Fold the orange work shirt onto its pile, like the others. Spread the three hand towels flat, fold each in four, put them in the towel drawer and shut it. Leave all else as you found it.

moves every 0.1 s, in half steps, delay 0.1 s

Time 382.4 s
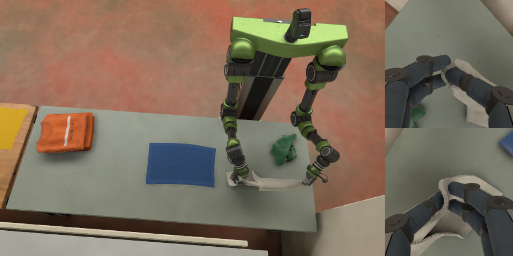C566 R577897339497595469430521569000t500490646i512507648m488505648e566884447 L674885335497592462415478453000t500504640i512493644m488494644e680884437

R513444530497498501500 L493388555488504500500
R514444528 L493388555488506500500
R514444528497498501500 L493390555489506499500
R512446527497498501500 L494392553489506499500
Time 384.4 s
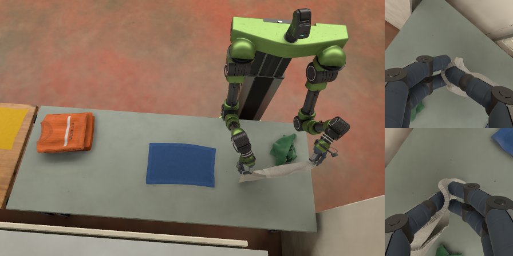C566 R581879347497594466429522567000t500490646i512507648m488505648e568884446 L672849352496586450412474461000t500504640i512494644m488494644e683881428

hold
hold
hold
hold
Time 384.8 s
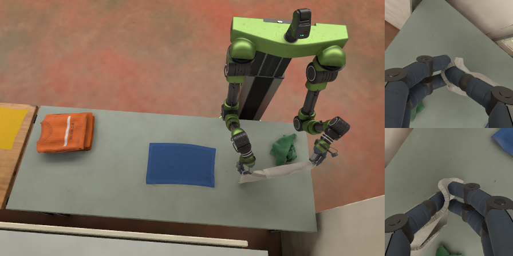C566 R581879347497594466429522567000t500490646i512507648m488505648e568884446 L672849352496586450412474461000t500504640i512494644m488494644e683881428

R499492502 L499492502
R499478502e499482497 L499478502e502480496
R499458502e499464497 L499460502e502462496
R498444504e500450496 L500444504e500448496
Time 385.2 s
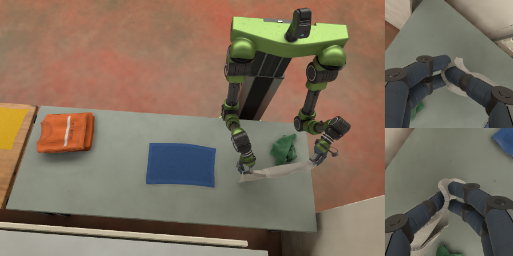C566 R581875347497594466429522567000t500490646i512507648m488505648e568881445 L672845352496586450412474461000t500504640i512494644m488494644e683878427

R500440504e500448496 L500440504e502446492
R500444504e500448496 L500442504e501448494
R501450503e501450498 L499450502e500450500
R499460502e499452506 L499460502e498456512
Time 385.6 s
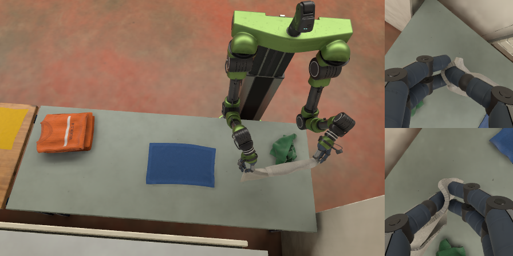C566 R581865347497594466429522567000t500490646i512507648m488505648e568872445 L672835352496586450412473461000t500504640i512494644m488494644e683868426

Re499468506 Le497470514
hold
hold
hold
